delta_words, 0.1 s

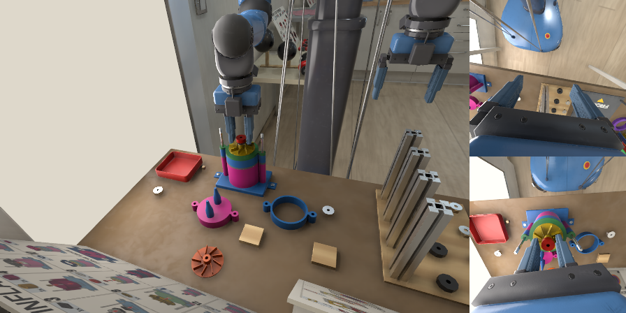R -12 316 499, 0 100 0, 97 0 -24, 32. L 360 249 524, 0 100 0, 93 0 -36, 94. Base. Camera 462, -5 60 80, 100 8 0

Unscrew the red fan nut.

R right 0 cw 26 B500500500
